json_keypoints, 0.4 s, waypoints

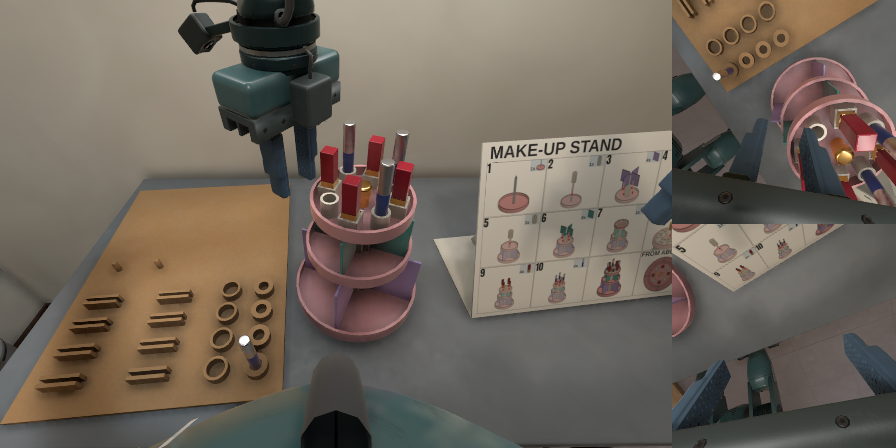R 302 -351 319, -1 -1 -100, -16 -99 1, 110. L 390 48 297, 1 0 -100, 79 -62 0, 32. Base. Camera 111 0 498, 71 0 -70, 0 -100 0
{"right": {"points": [303.0, -349.8, 439.4, 312.0, -286.6, 318.8, 291.8, -415.0, 320.0]}, "left": {"points": [389.3, 47.5, 416.9, 410.5, 31.7, 297.0, 369.7, 63.9, 296.8]}, "base": [0.0, 0.0, 0.000]}

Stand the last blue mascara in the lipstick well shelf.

{"right": {"points": [303.0, -349.8, 439.3, 312.1, -286.7, 318.7, 291.8, -415.1, 320.0]}, "left": {"points": [292.9, 114.8, 313.1, 313.4, 98.5, 193.1, 273.5, 131.8, 193.1]}, "base": [0.1, -0.1, 0.000]}
